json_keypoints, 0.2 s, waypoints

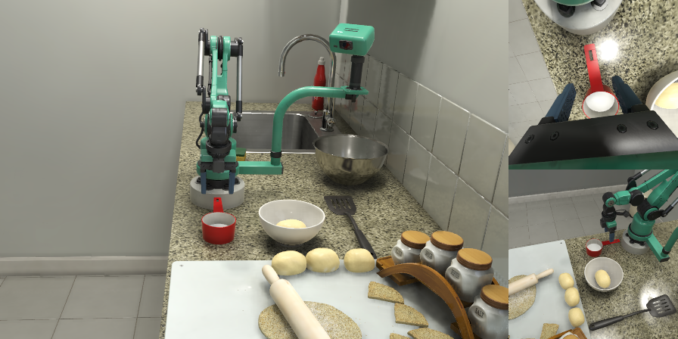R 151 -5 96, -14 0 -99, 0 100 0, 53. Camera 1301 -46 590, -93 10 -36, 9 99 4
{"arm": {"points": [167.2, -5.3, 214.4, 150.8, -41.8, 95.5, 150.8, 31.2, 95.5]}}

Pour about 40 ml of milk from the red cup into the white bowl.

{"arm": {"points": [167.1, -5.2, 213.4, 150.8, -38.8, 94.6, 150.8, 28.2, 94.5]}}
